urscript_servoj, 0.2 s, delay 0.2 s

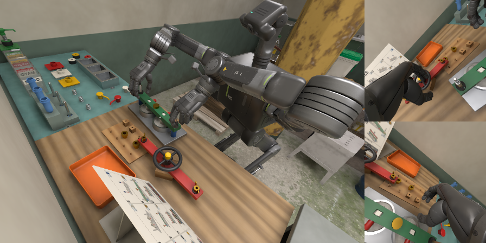R joints 118 57 -92 118 -101 72 -131, 494 -190 176, 0 0 -100, 96 27 0, 38, tips 15 20 124, 23 73 126, 7 73 125, -10 40 66, -21 39 60. L joints 137 25 -104 125 84 -82 104, 415 45 183, 0 0 -100, -100 -9 0, 38, tips 15 -21 124, 23 -73 126, 6 -73 125, -10 -40 66, -22 -39 60. Torso joints 190. Base. Camera 675 439 605, -41 -62 -67, -88 45 13
servoj([2.0571, 0.9953, -1.5986, 2.0621, -1.7668, 1.2599, -2.2879]) # right
rq_move(154) # right
set_thumb([0.015, 0.020, 0.124]) # right
set_index([0.023, 0.073, 0.126]) # right
set_middle([0.007, 0.073, 0.125]) # right
set_ring([-0.010, 0.040, 0.066]) # right
set_little([-0.021, 0.039, 0.060]) # right
servoj([2.3920, 0.4434, -1.8071, 2.1795, 1.4625, -1.4306, 1.8180]) # left
rq_move(155) # left
set_thumb([0.015, -0.021, 0.124]) # left
set_index([0.023, -0.073, 0.126]) # left
set_middle([0.006, -0.073, 0.125]) # left
set_ring([-0.010, -0.040, 0.066]) # left
set_little([-0.022, -0.039, 0.060]) # left
set_torso([0.190])
set_base([0.000, 0.000, 0.0000])

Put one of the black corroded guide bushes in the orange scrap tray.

servoj([2.1130, 1.2440, -1.5630, 2.0484, -1.6378, 1.3018, -2.5497]) # right
rq_move(153) # right
servoj([2.3851, 0.2343, -1.7445, 2.0746, 1.4964, -1.4114, 1.8356]) # left
set_thumb([0.015, -0.020, 0.125]) # left
set_middle([0.006, -0.074, 0.125]) # left
set_little([-0.021, -0.039, 0.060]) # left
set_torso([0.189])
set_base([0.000, 0.000, -0.0001])
